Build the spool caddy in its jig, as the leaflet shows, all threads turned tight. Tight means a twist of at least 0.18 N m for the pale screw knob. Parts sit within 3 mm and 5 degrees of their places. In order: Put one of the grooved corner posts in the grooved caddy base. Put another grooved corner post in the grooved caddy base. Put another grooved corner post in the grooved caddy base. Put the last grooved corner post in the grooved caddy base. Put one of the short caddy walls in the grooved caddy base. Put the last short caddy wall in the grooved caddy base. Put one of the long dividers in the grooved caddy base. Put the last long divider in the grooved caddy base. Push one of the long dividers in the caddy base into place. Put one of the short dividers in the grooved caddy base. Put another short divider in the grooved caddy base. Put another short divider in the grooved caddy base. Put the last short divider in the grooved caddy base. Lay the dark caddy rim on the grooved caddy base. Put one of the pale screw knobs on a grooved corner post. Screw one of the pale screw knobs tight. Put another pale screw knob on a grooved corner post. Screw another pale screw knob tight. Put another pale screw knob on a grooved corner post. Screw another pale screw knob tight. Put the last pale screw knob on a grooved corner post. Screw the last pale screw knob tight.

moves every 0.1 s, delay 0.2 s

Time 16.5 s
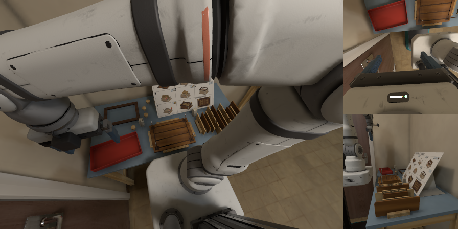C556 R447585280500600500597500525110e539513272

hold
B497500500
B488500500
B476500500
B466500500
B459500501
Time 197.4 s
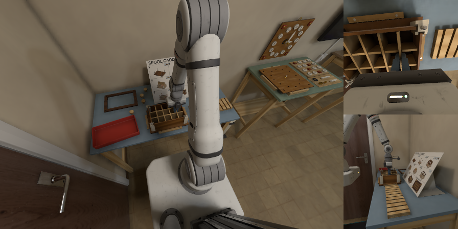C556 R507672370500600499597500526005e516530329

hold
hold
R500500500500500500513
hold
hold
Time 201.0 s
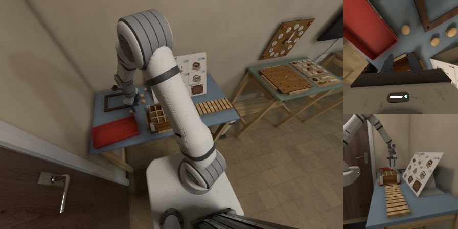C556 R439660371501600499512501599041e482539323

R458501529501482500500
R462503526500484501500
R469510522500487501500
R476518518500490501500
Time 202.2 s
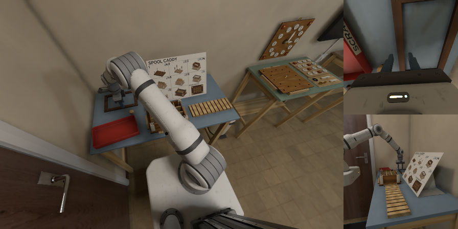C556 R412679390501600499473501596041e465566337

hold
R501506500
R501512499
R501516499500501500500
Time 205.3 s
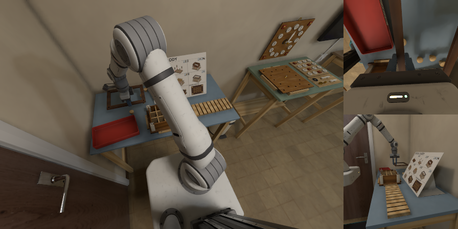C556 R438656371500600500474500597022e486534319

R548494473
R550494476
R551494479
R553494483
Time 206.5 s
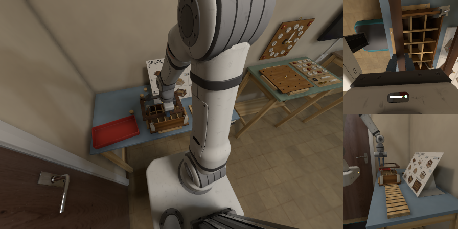C556 R498650350500600499474501597022e518516299

R504515500
R501512501501500500500
R500507500
R500503500
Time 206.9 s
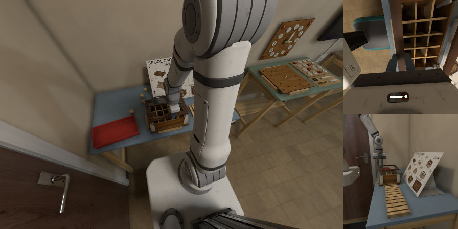C556 R501655350501600499474501597022e517518304

hold
hold
hold
hold
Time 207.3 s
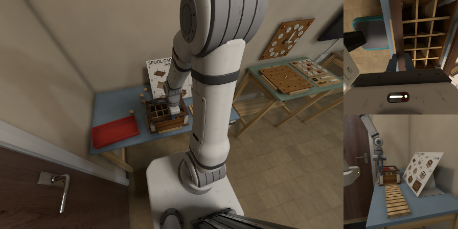C556 R501656350501600500474500597022e517518305

R499500500
R499502500
R499504500
R500506500
R500506500
R501506499
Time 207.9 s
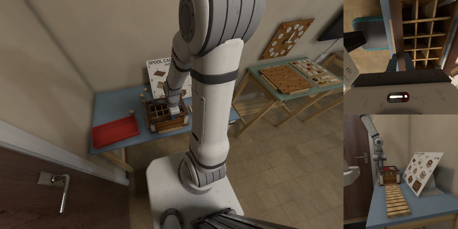C556 R501658350501600500474500597022e516519306

R500506500
R500506500
R500505500
R500505500500500501500
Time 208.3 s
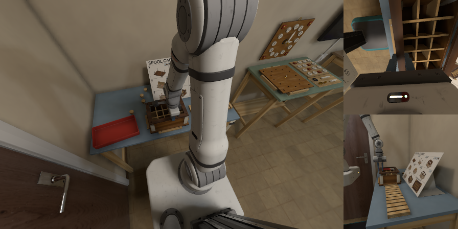C556 R501661350501600500474500597022e515520309

R500504500
hold
hold
hold
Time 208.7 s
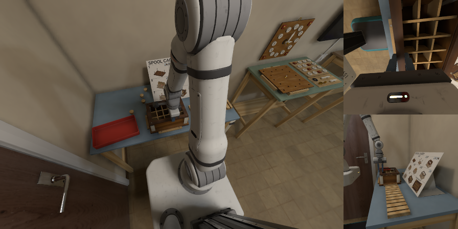C556 R501662350500600500474500597022e515521310

hold
R500500500
R500502500500500499500
R500504500
R500505501
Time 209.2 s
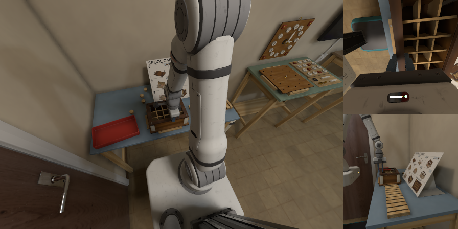C556 R501662350500600500474500597022e515521311

R500505500
R500499500
hold
hold
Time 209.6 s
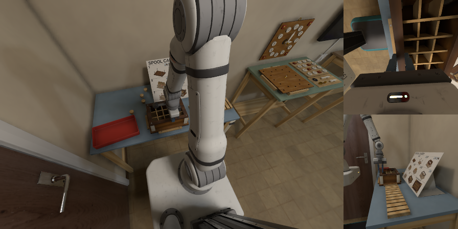C556 R501663350501600500474500597022e514521312

hold
R500500500
hold
hold
hold
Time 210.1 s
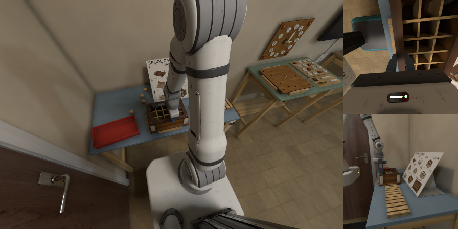C556 R501663350501600499474501597022e514521312

R500499501
R501500501
R501501501
R500503500
R500504500
R500504500
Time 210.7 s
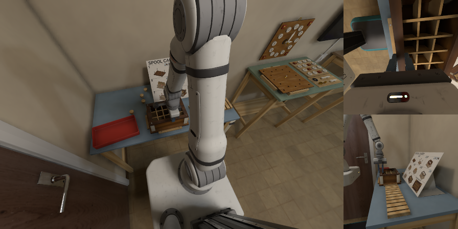C556 R501664350501600499474501597022e514521312

hold
hold
R500500500
hold
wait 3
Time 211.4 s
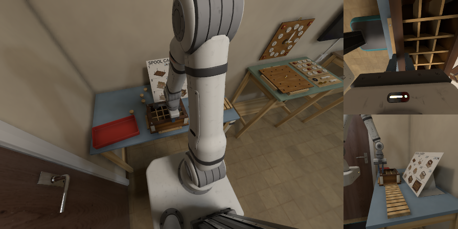C556 R501665350501600500474500597022e514522313

hold
hold
hold
R500500500500500500519
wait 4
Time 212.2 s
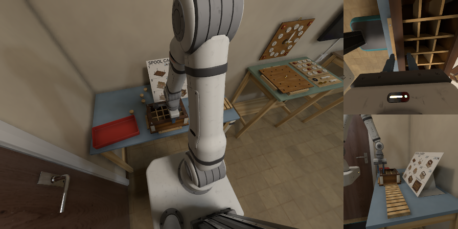C556 R501665350501600500474500597041e514522313

hold
R500491500
R500482500500501500506
R497478502500502500500
R493481506500503500500
R486488514500505500500
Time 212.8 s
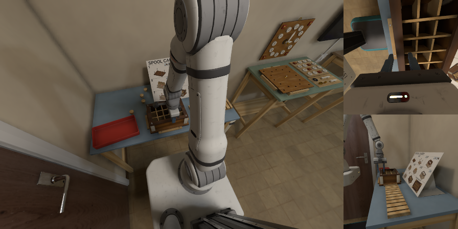C556 R501659351501600500476500597047e515519308

R478494520500509500500
R469499528500513500500
R462500536500516500500
R458500540500517500500
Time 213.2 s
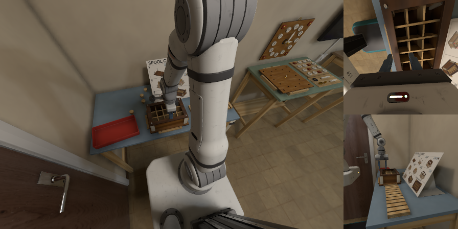C556 R494656356501600500485500599047e512521310

R457499540500518500500
R457499540500518501500
R457499540500518501500
R457500540501518501500
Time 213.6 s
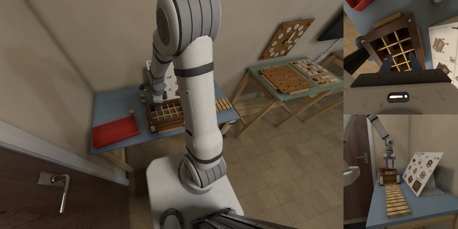C556 R478656372501600499509501600047e504527320

R457500539501518500500
R459500537501517500500
R462501535500516500500
R468507530500513501500
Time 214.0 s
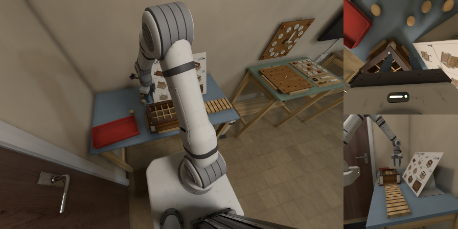C556 R460656388501600499534500594047e494537330

R475515524501510501500
R485527515501507500500
R492534507
R497534502
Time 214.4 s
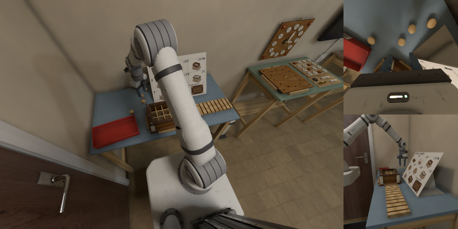C556 R448660400501600500549500587047e487547338

R500527500
R501517499
R501510500
R500504500
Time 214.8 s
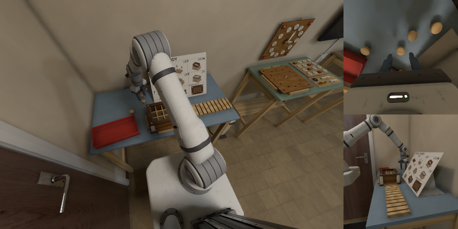C556 R447673401501600500551500586047e485553342

hold
hold
hold
hold
